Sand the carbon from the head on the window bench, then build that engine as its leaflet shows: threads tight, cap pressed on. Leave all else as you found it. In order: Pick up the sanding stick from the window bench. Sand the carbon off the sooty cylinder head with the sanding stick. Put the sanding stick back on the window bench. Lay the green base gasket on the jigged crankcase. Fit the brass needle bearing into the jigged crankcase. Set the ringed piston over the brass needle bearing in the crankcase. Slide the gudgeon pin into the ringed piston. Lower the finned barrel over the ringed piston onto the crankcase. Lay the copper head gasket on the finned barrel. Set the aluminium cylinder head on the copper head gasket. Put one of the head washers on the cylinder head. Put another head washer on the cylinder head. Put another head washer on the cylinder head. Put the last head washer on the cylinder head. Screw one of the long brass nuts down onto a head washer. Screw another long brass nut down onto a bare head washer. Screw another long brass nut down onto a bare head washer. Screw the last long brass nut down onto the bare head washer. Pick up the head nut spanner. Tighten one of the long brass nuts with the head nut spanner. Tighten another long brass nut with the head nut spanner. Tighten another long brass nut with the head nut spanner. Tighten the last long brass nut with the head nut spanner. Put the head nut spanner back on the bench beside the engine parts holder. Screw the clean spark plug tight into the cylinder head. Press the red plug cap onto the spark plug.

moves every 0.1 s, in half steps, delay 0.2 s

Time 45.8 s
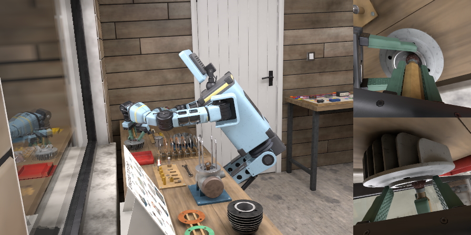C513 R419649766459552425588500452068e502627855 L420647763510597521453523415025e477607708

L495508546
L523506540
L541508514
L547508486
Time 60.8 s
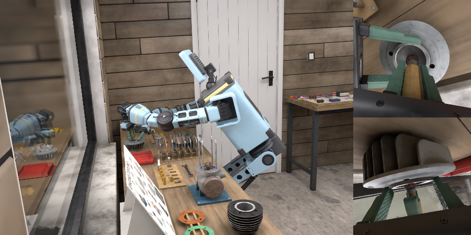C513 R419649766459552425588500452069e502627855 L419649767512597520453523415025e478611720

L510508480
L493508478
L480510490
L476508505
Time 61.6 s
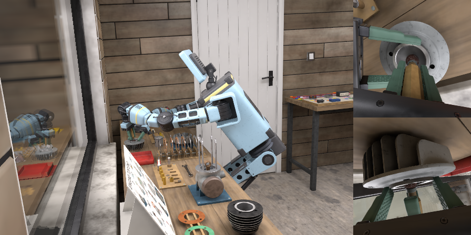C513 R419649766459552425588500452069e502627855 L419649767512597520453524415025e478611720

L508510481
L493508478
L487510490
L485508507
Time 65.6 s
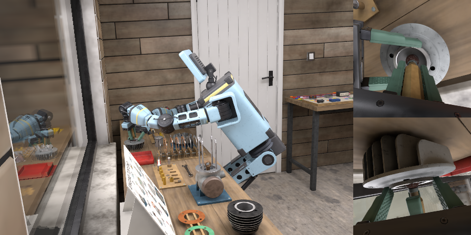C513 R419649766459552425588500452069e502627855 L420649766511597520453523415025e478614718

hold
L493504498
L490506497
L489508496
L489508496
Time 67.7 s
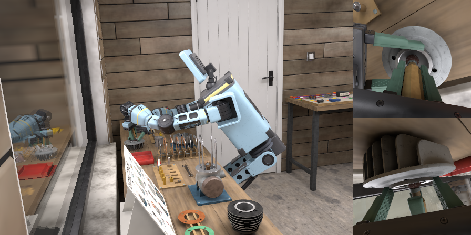C513 R419649766459552425588500452069e502627855 L421649767511598519453522415025e479615718

L497508477
L514510482
L519510498
L517510515
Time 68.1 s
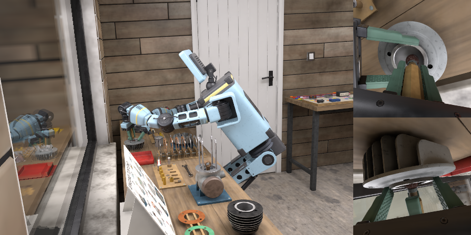C513 R419649766459552425588500452069e502627855 L419649765511597520453523415025e478613719

L500510520
L485510517
L478510501
L481508485
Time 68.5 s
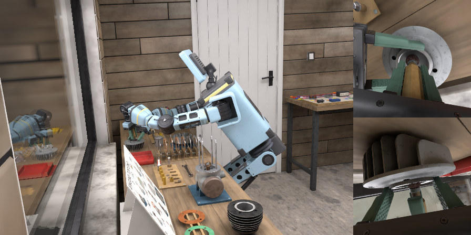C513 R419649766459552425588500452069e502627855 L421649767511597519453522415025e479615718

L497510477
L514510482500500500500
L519510498
L515510513
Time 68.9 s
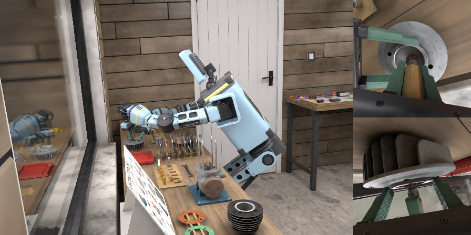C513 R419649766459552425588500452069e502627855 L420649765511597520453523415025e478613719

L500510520
L485510517
L478510501
L481508485
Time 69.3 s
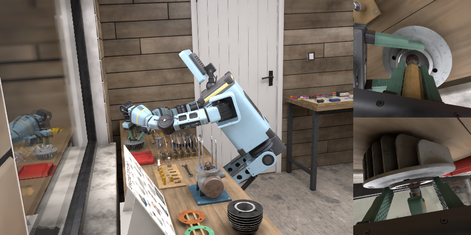C513 R419649766459552425588500452069e502627855 L421649767511597520453523415025e479616718

L497508477
L514510482
L519510498
L515510513
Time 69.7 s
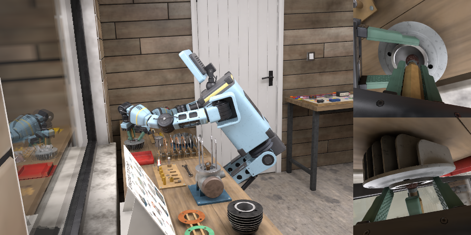C513 R419649766459552425588500452069e502627855 L420649765511597520453523415025e478614719

L500510520
L486510518
L488510507
L494508495
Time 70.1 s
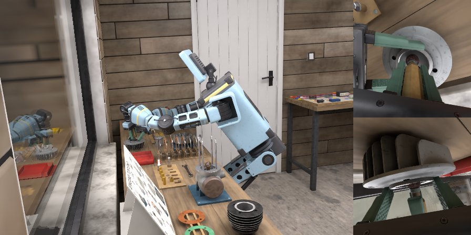C513 R419649766459552425588500452069e502627855 L421649767511597520453522415025e479616718

L497508492
hold
hold
L499482496
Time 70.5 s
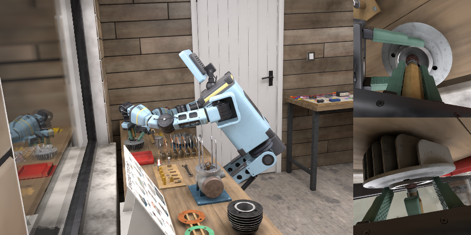C513 R419649766459552425588500452069e502627855 L420649767511597520453523415025e479614720

L498458491
L493438488
L486434485
L483432485
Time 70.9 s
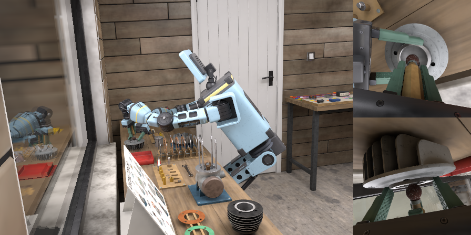C513 R419649766459552425588500452069e502627855 L420642766511597520453522415025e478612719

L485436487
L489450488
L488464491
L491482494
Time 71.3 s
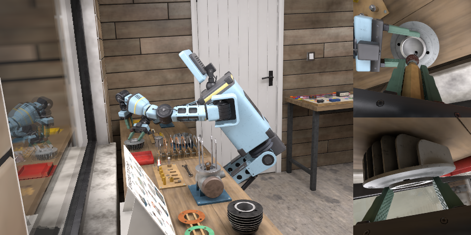C513 R419649766459552425588500452069e502627855 L417628763511597520453523415025e477600722

hold
L497502500
hold
L498502501501502502500
R500524503 L500494507511510512500
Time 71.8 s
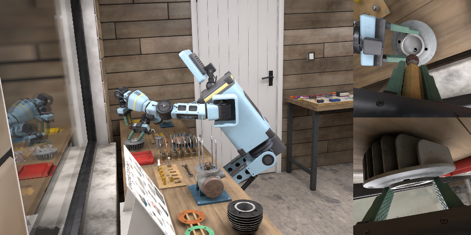C513 R419649766459552425588500452069e502627855 L416624762511597520453522415025e477595723

R501522504 L503482510521516521500e495546441
R501520504503502498518 L503476510526520528500e501546429
L508470517531526537500e505550428
R501518504 L513462523536532548500
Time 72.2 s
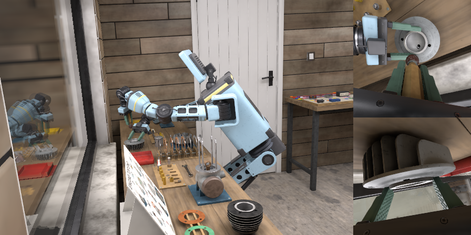C513 R419649766459552425588500452069e502627855 L417622763504596527445524420025e477600717

R502504506 L513456523537534555500
R506482511505500496467 L511454522534532557500
R506456518506496501500 L512458519529526551500
R505440526508490507500 L511466514523520540500
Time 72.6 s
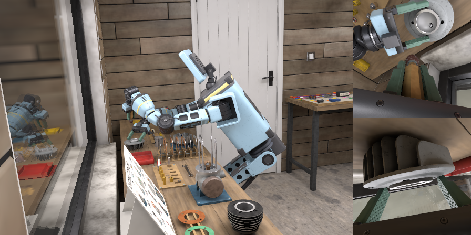C513 R420649767459552426587500451086e503627856 L419614767481584551422518441025e479613702

R502436536515480513500 L507480510515512526500
R499422548521470521500 L504496505
R496414548524464525500
R498410540524462525500
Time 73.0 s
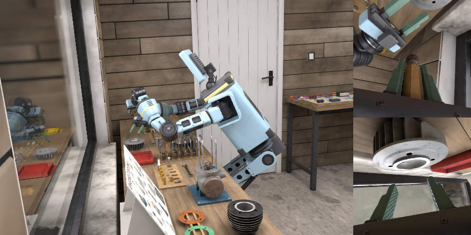C513 R421638772462556426591508459052e502620860 L421605770466565568410500456025e482621695

R500412523523464523500e487430493
R499420508519468521500 L498506501
R499436498515474516500
R499452496511480512500
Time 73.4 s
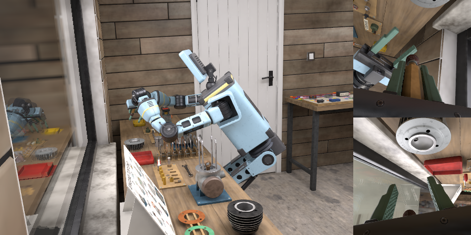C513 R422618781471562427594531488052e499607862 L421606770466564569410500456025e483622695

R499472496506488508500
R496490498
hold
R497502500
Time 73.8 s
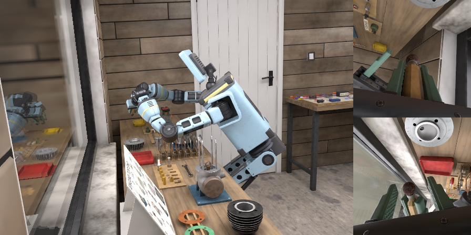C513 R422606781475566429591541506052e497598857 L421606770466564569410500456025e482622695

hold
hold
hold
R496504501
hold
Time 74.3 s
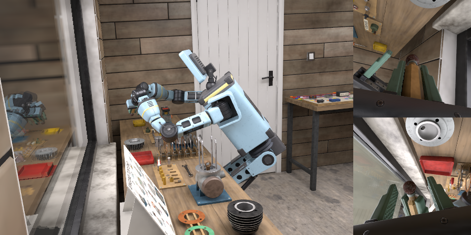C513 R422606781475566429591541506052e497598857 L421606770466564569410500456025e482622695

hold
R496500498
R494496482499500498500
R489492466496500498490
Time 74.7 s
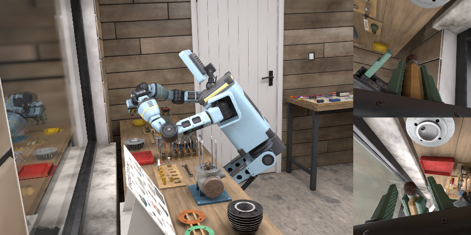C513 R422606781475566429591541506052e497598857 L421606770466564569410500456025e482622695

R489498463496500498500
R490508470
R489516476
R491520479
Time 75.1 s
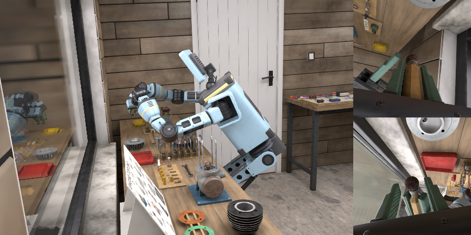C513 R420605775476564427592540505042e496597851 L421606770466564569410500456025e482622695

R493514488
hold
hold
R498502501500500500460
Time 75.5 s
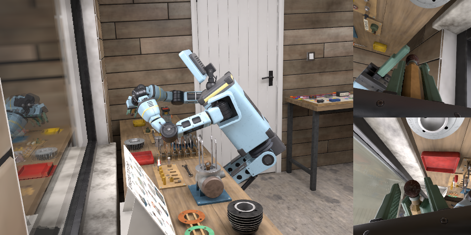C513 R419608771476564427592540505042e496598846 L421606770466564569410500456025e482622695

R498502501500500500460
R498502501500500500460
hold
hold
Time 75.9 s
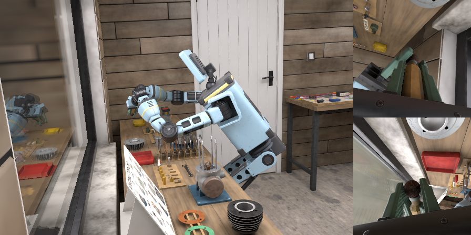C513 R419608771476564427592540505025e496598846 L421606770466564569410500455025e482622695

hold
L500506503500502500519
hold
hold
hold
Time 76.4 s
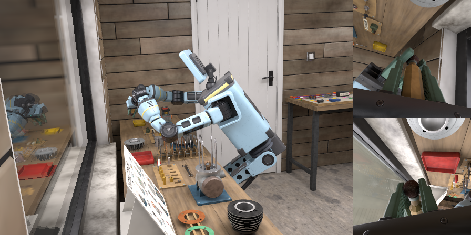C513 R419608771476564427591540505024e496598846 L421605770466564569410499456039e482622695

L504498492
L514480472
L524458452
L530442437
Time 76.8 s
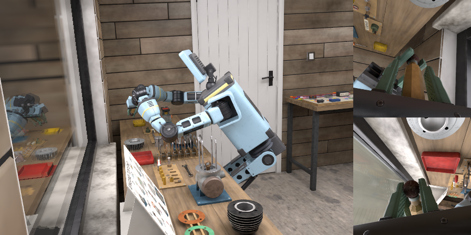C513 R418608771476564427592540505024e496598846 L422605769466564569410500456044e482622695

L538448431496494491500
L547472426490484477500
R506502518 L553504427481472462500e513460447
R515502549 L560536427470458447500e519440430
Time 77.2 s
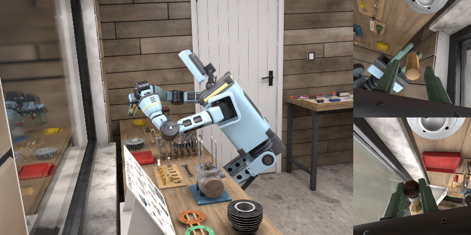C513 R418608771476564427592540505024e496598846 L429594755467567566412503453044e483617687

R524502585e517518588 L565552427464448442500e525428428
R531502610e527520605 L567556423462442443500e531428436
R535500622e536520606 L564552426460440450500e533428447
R538502622e541520597 L559548432460444460500e528432458
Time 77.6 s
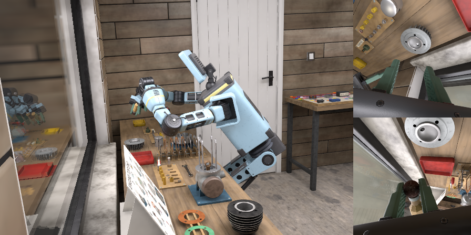C513 R422609784475564427591540505024e498600857 L443602739479590538438518424044e487605673

R537504625e546518590 L551540441464450469500e525442471
R537502625e551516584 L540530454470460477500e517454479
R536502623e553512576 L524520472482476486500e511470492
R536502623e552508568 L509508488492490493500
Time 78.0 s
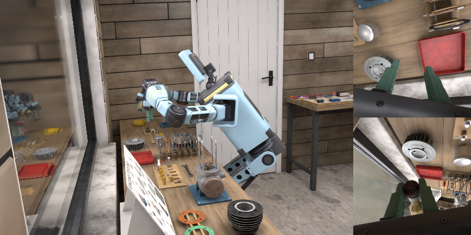C513 R430609811476564427591540505024e507604879 L455611725496600506478505403044e494591663

R536500623e554506562
R538502622e555506556 L500500500
R538502622e553500550
R536502623e550500542
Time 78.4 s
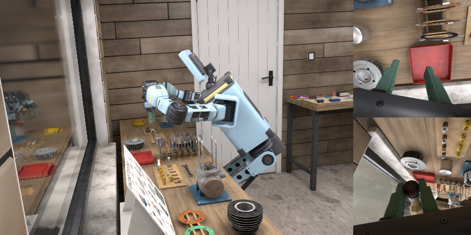C513 R438610839476564427591540505024e518607895 L458613722500600500486500401044e495587662

R533502616e544496534
R529502601e538496527
R525502582e527494519
R520502563
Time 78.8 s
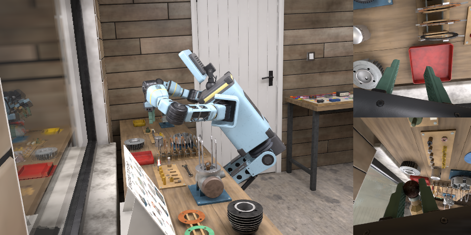C513 R446610865476564427591540505024e529607905 L458613722500600500485500401044e495587662

R512500542
hold
hold
hold
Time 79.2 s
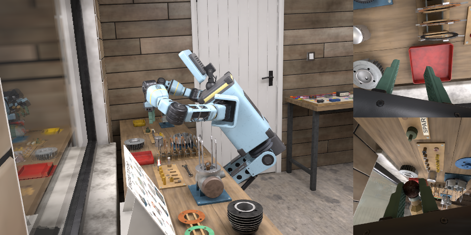C513 R450610877476564427591540505024e534605908 L458613722500600500485500401044e495587662

R500500500
hold
R503498500 L503500500
hold
hold
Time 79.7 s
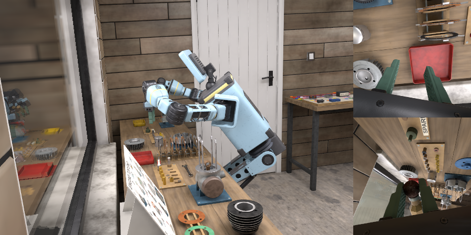C513 R450610877476564427591540505024e534605908 L458613722500600500485500401044e495587662

hold
L500500500
B499505502
B498512505
B498520508
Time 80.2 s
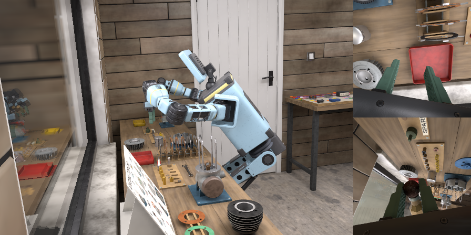C513 R450610877476564427591540505024e534605908 L458613722500600500485500401044e495587662

B497526510
B496529512
B496529512
B496527511
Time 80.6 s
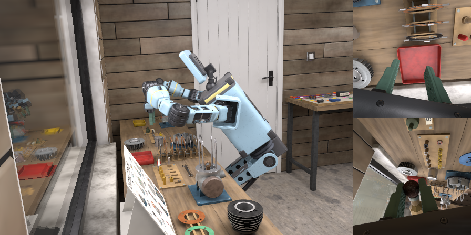C513 R447610863478564427591540508024e531605899 L459613709500600500488500401044e498587652

B497522509
B498514506
B500506502
hold
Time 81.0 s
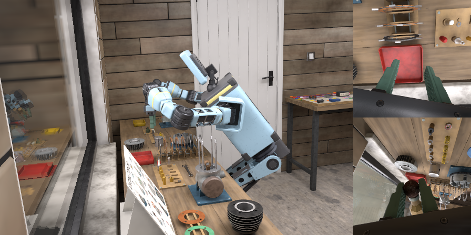C513 R444610847480564426591540511024e526605885 L461613693500600500491500400044e502587637

B500500500
B499501501
B499503502
B500505502
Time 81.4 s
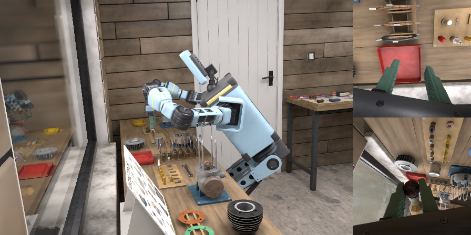C513 R444610847480564426591540510024e526605883 L461613693500600500491500400044e502587635

B500505502
B499506502
B499507503
B499507503
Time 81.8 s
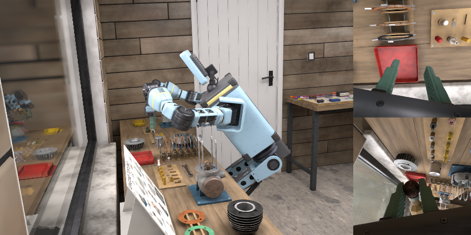C513 R443610844481564426591540511024e525605881 L462613690500600500492500400044e503587633

B499507503
B499508503
B499509504
B499510504
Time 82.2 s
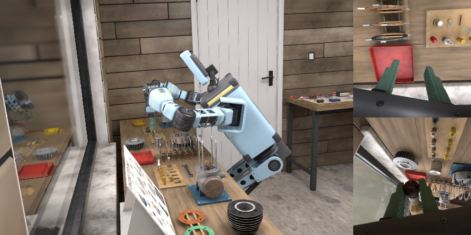C513 R443610839482564426591540512024e524605877 L462613685500600500493500400044e504587629

B499510504
B499510504
B498510504
B498510504
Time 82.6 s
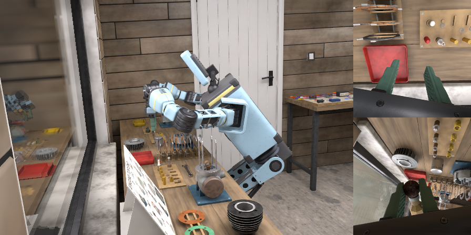C513 R442610833482564425591540513024e523605872 L463613679500600500494500400044e506587624

B499510504
B499511504
B499511504
B499510505
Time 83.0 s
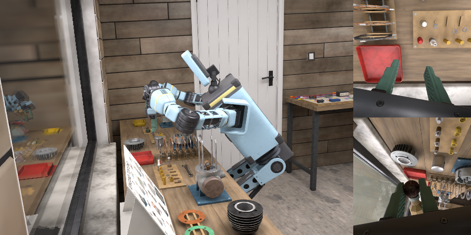C513 R441610827483564425590540514024e522605867 L465613673500600500495500400044e508587618

B499510505
B498510504
B498509503
B499509503
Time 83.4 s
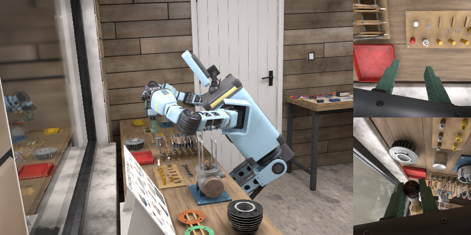C513 R440610820484564425590540515024e520605861 L466613667500600500497500400044e510587612

B499508503
B499508503
B499507503
B499506503
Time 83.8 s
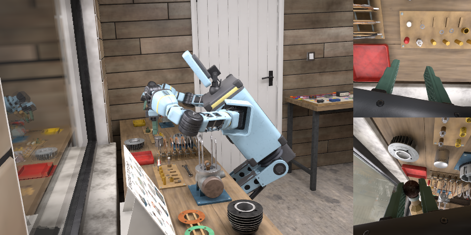C513 R440610814485564425590540516024e519605857 L467613662500600500498500400044e511587608

B500505503
B500505502
B499504501
B499503501
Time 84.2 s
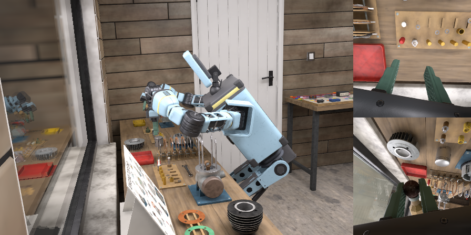C513 R439610810486564425590540517024e518605853 L468613658500600500498500400044e513587604

hold
B500501501
hold
hold
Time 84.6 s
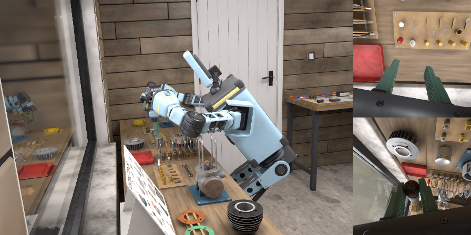C513 R439610809486564425590540517024e518605852 L468613657500600500499500400044e513587602

hold
hold
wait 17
R533500500
R566498500
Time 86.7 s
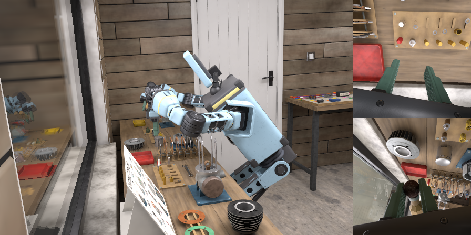C513 R439610809486564425590540517024e518605851 L468613656500600500499500400044e513587602

R571496501
R557498499
R532500499
hold
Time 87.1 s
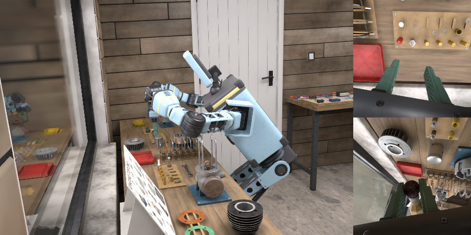C513 R450610809485564425590540517024e527607858 L468613657500600500499500400044e513587602

hold
hold
hold
R500492500e498500497 L500492500e497504502
